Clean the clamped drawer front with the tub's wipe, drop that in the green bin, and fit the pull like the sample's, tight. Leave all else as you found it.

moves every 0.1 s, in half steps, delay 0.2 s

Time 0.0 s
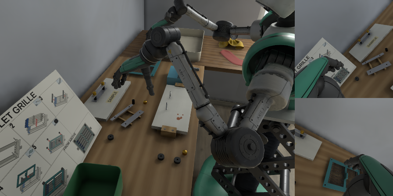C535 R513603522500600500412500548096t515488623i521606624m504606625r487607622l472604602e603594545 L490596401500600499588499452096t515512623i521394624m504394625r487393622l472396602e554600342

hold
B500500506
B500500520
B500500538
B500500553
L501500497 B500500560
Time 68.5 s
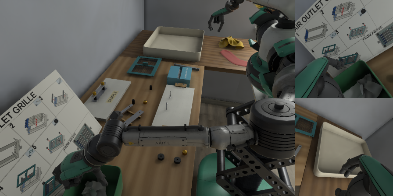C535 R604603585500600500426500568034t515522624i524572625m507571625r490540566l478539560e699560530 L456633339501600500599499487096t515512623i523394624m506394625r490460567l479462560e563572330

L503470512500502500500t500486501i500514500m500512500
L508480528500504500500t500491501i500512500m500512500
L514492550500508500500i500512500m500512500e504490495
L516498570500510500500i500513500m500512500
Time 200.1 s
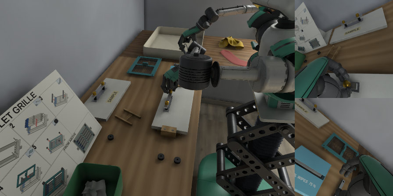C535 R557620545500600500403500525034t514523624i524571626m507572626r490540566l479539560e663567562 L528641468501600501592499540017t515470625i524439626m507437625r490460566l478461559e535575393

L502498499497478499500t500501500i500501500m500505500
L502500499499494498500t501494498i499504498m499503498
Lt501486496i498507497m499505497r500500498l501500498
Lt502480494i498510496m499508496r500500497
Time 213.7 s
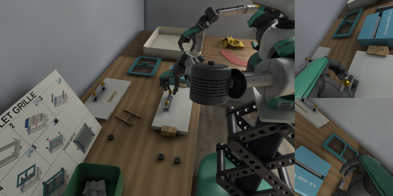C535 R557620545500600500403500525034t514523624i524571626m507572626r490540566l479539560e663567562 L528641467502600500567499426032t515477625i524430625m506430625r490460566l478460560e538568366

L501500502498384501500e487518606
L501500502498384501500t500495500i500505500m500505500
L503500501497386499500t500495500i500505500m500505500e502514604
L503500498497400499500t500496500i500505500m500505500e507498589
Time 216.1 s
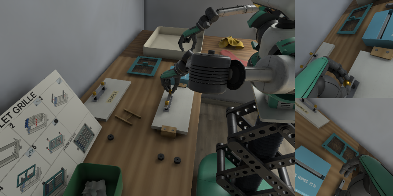C535 R557620545500600500403500525034t514523624i524571626m507572626r490540566l479539560e664567562 L528641468501600499562499422009t515466624i523441625m506442625r490459557l478458551e538563370

L500500500502564499500
L499500503502566499500e496532493
L499500503502568499500e492574491
L501498502502572499500e492594498
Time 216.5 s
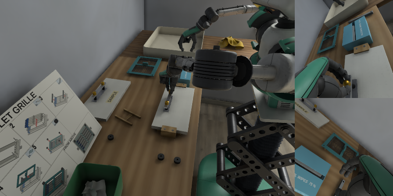C535 R557620546500600500403500525034t514523624i524571626m507572626r490540566l479539560e663567562 L528641468501600499514499401009t515466624i523441625m506442625r490457556l478458551e539559366

L501498502502580499500e493594516
L501498502502594499500
L503498501503594501500
L503498501503580501500
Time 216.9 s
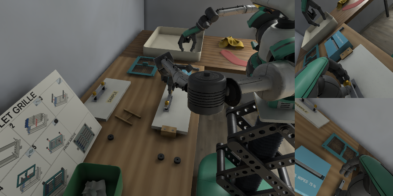C535 R557620545500600500403500525034t514523624i524571626m507572626r490540566l479539560e664567562 L528641468501600500461500408009t516466624i523441625m506443625r490457556l478458551e538576367

L503498501500554500500t498481493m500506497
L503498501500526500500
hold
hold
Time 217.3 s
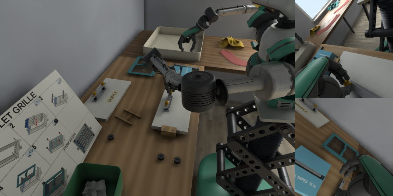C535 R557620546500600500403500525034t514523624i524571626m507572626r490540566l479539560e663567562 L528641468501600500422501437009t517466625i523441625m506443624r490457556l478458551e536583378

hold
L503498501498514501500t497475490i498513495m500508496
L503496501498530501500t497474489i498514495e495494531
L503498501498546501500t497473489m500509496
L503498501499556503500
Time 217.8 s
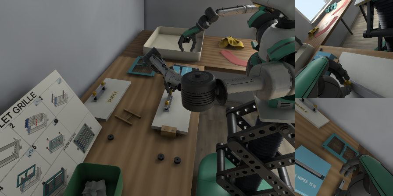C535 R557620545500600500403500525034t514523624i524571626m507572626r490540566l479539560e663567562 L528641468501600501419502441009t517466624i523441625m506443624r490457556l478458551e536583380

L503498501501562502500
L503498501498564501500e505492562
L503498501498564501500
L503498501499564503500
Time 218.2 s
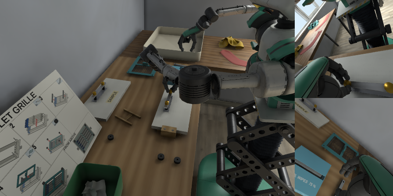C535 R557620546500600500403500525034t514523624i524571626m507572626r490540566l479539560e664567562 L528641468501600501403502474008t516466624i524442625m506444625r490457556l478458551e535583390

L503498498499564503500
L502498499499564503500t495474488i497514494m500507496e509486550
L502498499498564501500
L502498496499564503500
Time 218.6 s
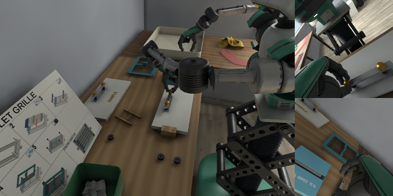C535 R557620546500600500403500525034t514523624i524571626m507572626r490540566l479539560e663567562 L528641468502600501402501519008t518466625i524441626m506445624r490457556l478458551e536582402

L502498496499564503500t494474489i498516494m500505498
L499498494498562504500t502476490i497517493e509484530
L495500496498562504500t510482493i497514495m500507497e508470525
L492500498499560505500m500510495e506464522
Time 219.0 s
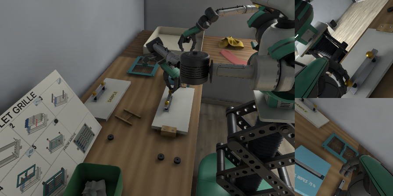C535 R557620546500600500403500525034t514523624i524571626m507572626r490540566l479539560e664567562 L529641468503600501421501561000t507457621i524441625m506447623r490457556l478458551e539580410

L490500499499552505500
L487502498499538503500t508484493i499514494
L487502498499522503500t508484493
Lm498511495
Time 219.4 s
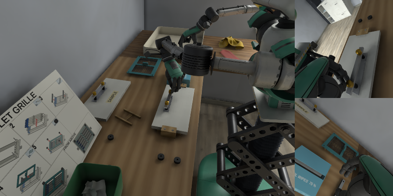C535 R558620545500600500403500525034t514523624i524571626m507572626r490540566l479539560e664567562 L530641468502600501449501586000t509454620i523443625m507445624r490457556l478458551e540575414

Li496514495
Lt508484493
Li497513495
Lt508492497i499509496m500506497r500501502l500501501
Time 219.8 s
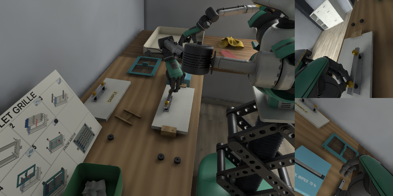C535 R558620545500600500403500525034t514523624i524571626m507572626r490540566l479539560e663567562 L529640468503600500461501592000t509454620i524443625m506445624r490457556l478458551e540575415

Lt506507502i500499499m501496500r500501503l500501503
Lt506518504i500492500m501490501r500502508l501503506
Lt506520504i500491500m501490501r500501505l501502507
Lt508522505i500493500
Lt507514502i500497500r500500502
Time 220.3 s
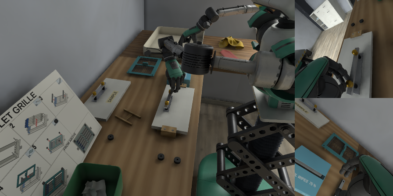C535 R558620545500600500403500525034t514523624i524571626m507572626r490540566l479539560e663567562 L529640468503600500461501592001t509456620i524440625m506440624r490459560l478460554e540575415

Lt501503500r500500502
L502498499499496503500i500499500m500498500r500500502
L502498499499480503500t498499500i500497500m500496500r500500502
L500500500500458500500e497504495
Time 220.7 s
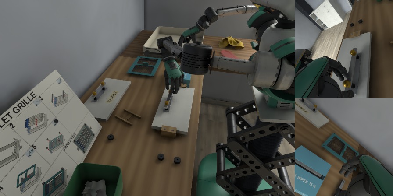C535 R557620545500600500403500525034t514523624i524571626m507572626r490540566l479539560e663567562 L528641468502600500461500592029t517478625i524433625m507433625r490459564l479461559e540575415

L497500499500434500500
L497498499500416500500
L499498498500408500500e487514459
L500500500500408500500t500496500i500503500m500503500
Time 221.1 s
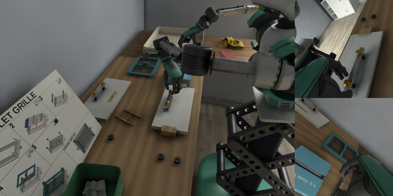C535 R557620546500600500403500525034t514523624i524571626m507572626r490540566l479539560e664567562 L528641468501600500437500577032t515477625i524430625m507430625r490459566l479461559e539576414

L500500500500408500500t500496499i500501500m500501500
L501500497502410499500t501487497i499505499m499505499r500500498l500499499e484508423
L501498497502424499500t500499500i500501500m500501500r500501500l500500501
L500498500500442500500t500494499i500504499m500504499r500500499l500500499
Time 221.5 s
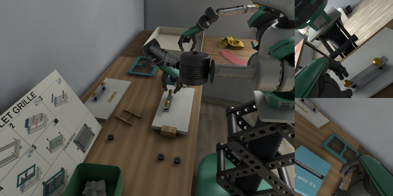C535 R557620545500600500403500525034t514523624i524571626m507572626r490540566l479539560e663567562 L528641468500600500402500521027t515474624i524432625m507431625r490459566l479461559e537579403

L503500501500468500500t501488497i499506499m500506498r500500497l501500497
L500500500t501485495i499508498m499507497l501499497
Lt500505501i500498501m500498501r500500502l500500502
Lt500505501m500498502
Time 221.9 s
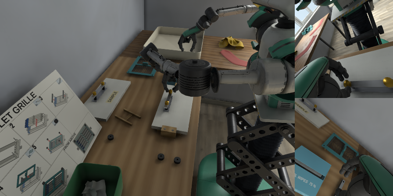C535 R557620545500600500403500525034t514523624i524571626m507572626r490540566l479539560e663567562 L528641468501600500402500478016t515468623i523437624m506436624r490460564l479461558e535580392

Lm501500502
L502500499500500500500m500503501
Lm500504500
Lm500505500
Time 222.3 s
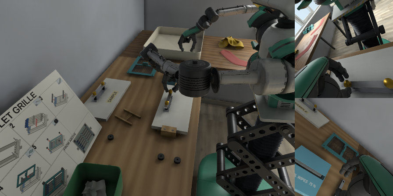C535 R557620546500600500403500525034t514523624i524571626m507572626r490540566l479539560e663567562 L528641468501600500403501478020t515471624i523435625m506437625r490460566l478461560e535580391

Lm500505500
Lm500505500
Lt500495499i500502499m500502498
Lt501485496i499507498m499506496r500500497l501500498
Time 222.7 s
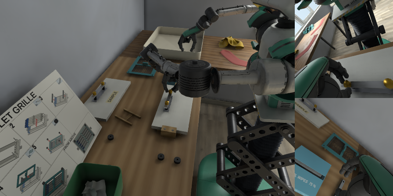C535 R557620545500600500403500525034t514523624i524571626m507572626r490540566l479539560e663567562 L528641468501600500403501477018t515471624i523435625m506442626r490460566l478461560e535580391

Lt501482495i499509498m499507496
Lt501491498i500503500m500505498r500500497l501499497
Lt501490497i500502499m500506497r500500497
Lt501487496i500503499m500508497r500500497l501500498
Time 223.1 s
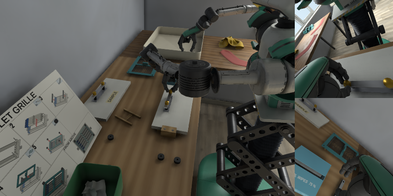C535 R557620545500600500403500525034t514523624i524571626m507572626r490540566l479539560e663567562 L528641468501600500403501477010t515467623i523440624m506443625r490460564l479461558e535580391

Lt501484495i499505499m500509496r500500497l500500498
Lt502482493i499506498m499510495r500500497l500500498
L502498499500502500500t502478491i499507497m499511494l500500498
L502498499500514500500r500499497l500499498
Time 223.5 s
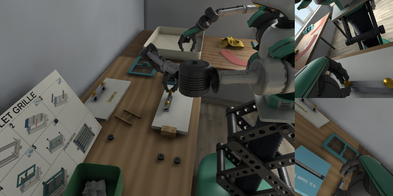C535 R557620546500600500403500525034t514523624i524571626m507572626r490540566l479539560e663567562 L528641468501600500403501477010t515467624i523441624m506443625r490460560l479460555e535580391

L502498499500530500500t502477491i499509497m500513494l500499498e502494527
L502498499500546500500l500499498
L502498499500556500500
L502498496500562500500i498510497m499512495r499499499l500499499
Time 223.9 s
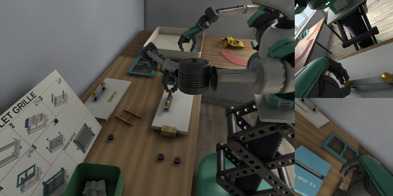C535 R557620546500600500403500525034t514523624i524571626m507572626r490540566l479539560e663567562 L528641468501600500400501492009t517466623i523441624m506444624r490459557l479459552e535579394

L502498496500564500500e509490550
L500498496500564500500t496477491i498510496m499509495r500498499
L500500496500564500500
L500498496498564501500t493478491i499511496m500507496r500499500
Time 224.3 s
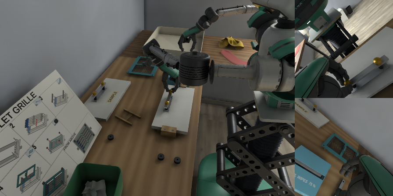C535 R557620546500600500403500525034t514523624i524571626m507572626r490540566l479539560e664567562 L528641468501600501406501535007t522466623i523440625m506447624r490458556l478458551e537579405

L500498496499564503500e510484532
L500498496501564502500t490478491m500505497
L499498494500562500500
L499500494498552501500t489479491i497513495m500502499
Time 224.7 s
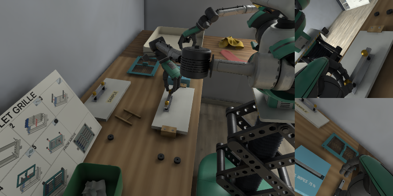C535 R557620546500600500403500525034t514523624i524571626m507572626r490540566l479539560e664567562 L528641468501600501431500573004t524464623i524440625m506450623r490457556l478458551e539577412

L499500494498540501500t488479491m501499501
L499500494498524501500m501497502
hold
L494500494500502500500t504481493i498516494m500505498
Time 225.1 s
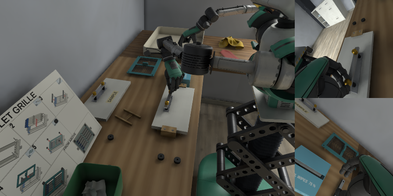C535 R557620546500600500403500525034t514523624i524571626m507572626r490540566l479539560e663567562 L529641468501600500459500591002t511463622i523439625m506453621r490457556l478458551e540575415

Li498517494
Lt505481493
Lt504484495i498512496m499504498
Lt501494498i499503498m499501499
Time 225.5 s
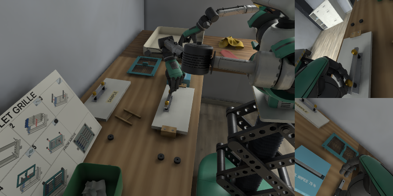C535 R558620546500600500403500525034t514523624i524571626m507572626r490540566l479539560e663567562 L529641468502600500461500592001t510463622i524441625m506453621r490457556l478458551e540575415

Lt500500499i499499500m500499500
Lt500501500i499498500m501498500
Lt500501500i500498500m501497501
L493500497t500501500i500498500m501496501
Lt501505500i500494500m501489502r500501501l500501501
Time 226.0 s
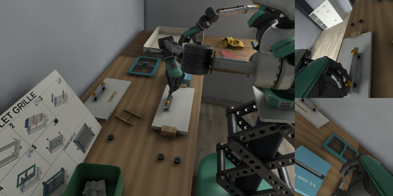C535 R558620546500600500403500525034t514523624i524571626m507572626r490540566l479539560e663567562 L529641468502600500461500592005t509465623i524438625m506452621r490457556l478458551e540575415

Lt503510501i500490500m501478503r500500503l500500503
Lt504510501i500492500m500474504r500501504l501502505
Lt504507501i500497500m500473505r500503505l500501503
L499500498m499493502r500503504l501502505
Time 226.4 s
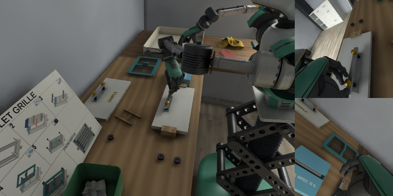C535 R557620546500600500403500525034t514523624i524571626m507572626r490540566l479539560e663567562 L528641468501600500461500592023t511472623i524430625m507439622r490457558l478459553e540575415

Lm500503501r500502504
Lr500500502
Lm500504500r500500502
L500494500l500500501
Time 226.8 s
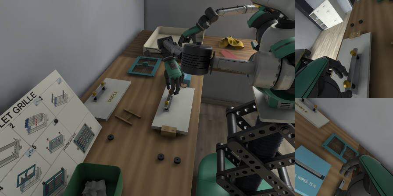C535 R557620545500600500403500525034t514523624i524571626m507572626r490540566l479539560e663567562 L528641468501600500461500592034t514477624i524429625m506427625r490461564l479461559e540575415

L500478500r500499501e500482500
L501458497t501504500i500496500m500496500r500499501e499470494
L499444491t501510500i500491500m500490500e497462488
L499442482500496500500t500513500i500488500m500487500e496454481
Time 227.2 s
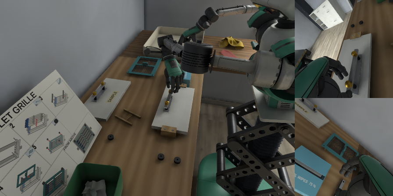C535 R557620545500600500403500525034t514523624i524571626m507572626r490540566l479539560e663567562 L528638468501600500461500592033t515477624i524429625m506429625r490460565l479461560e540573415

L494452464500488500500
L494464443500480500500
L489468420500474500500e483476417
L487470405500468500500e491454407
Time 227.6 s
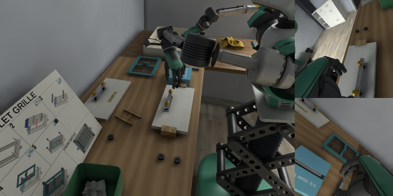C535 R557620546500600500403500525034t514523624i524571626m507572626r490540566l479539560e663567562 L527627462501600500456500590059t515490624i524417625m506416625r490460566l479461560e539565410

L487470398499466498500e502442406
L486468396499466498500e507454403
L486468396499466498500e509472399
L486470396499466498500e516486399
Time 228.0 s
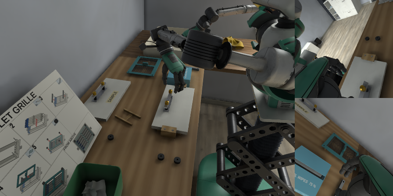C535 R557620545500600500403500525034t514523624i524571626m507572626r490540566l479539560e663567562 L525621442500600500437500578060t515491624i524416625m506416625r490460566l479461560e537557391

L486470403499468498500e521488408
L490476413499472498500e520496425
L491480435497480499500
L495486456498486501500
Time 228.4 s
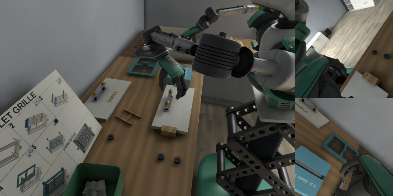C535 R557620545500600500403500525034t514523624i524571626m507572626r490540566l479539560e664567562 L522615422501600501420500560060t515491624i524416625m506416625r490460566l479461560e540552370

L498494480
L499498494
L500500500499500498500
hold
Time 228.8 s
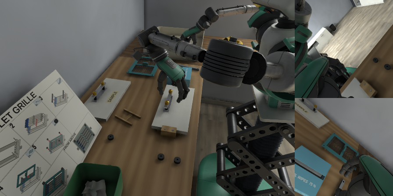C535 R557620545500600500403500525034t514523624i524571626m507572626r490540566l479539560e663567562 L521612414500600500415500553060t515491624i524416625m506416625r490460566l479461560e543552361

hold
hold
hold
hold
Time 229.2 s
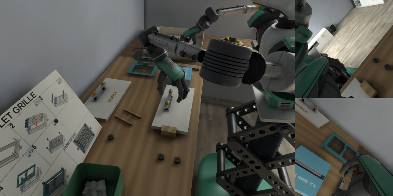C535 R557620545500600500403500525034t514523624i524571626m507572626r490540566l479539560e663567562 L521612414501600500415501553060t515491624i524416625m506416625r490460566l479461560e543552361

hold
hold
hold
hold
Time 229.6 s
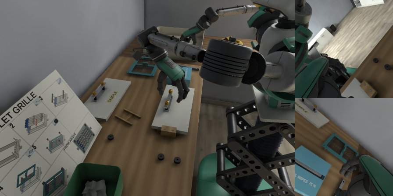C535 R557620545500600500403500525034t514523624i524571626m507572626r490540566l479539560e663567562 L521612414501600500415501553060t515491624i524416625m506416625r490460566l479461560e543552361

hold
hold
hold
hold
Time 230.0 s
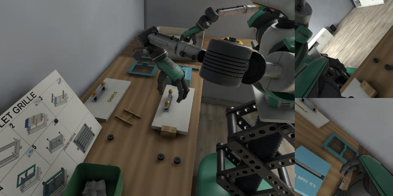C535 R557620545500600500403500525034t514523624i524571626m507572626r490540566l479539560e663567562 L521612414501600500415501553060t515491624i524416625m506416625r490460566l479461560e543552361

done
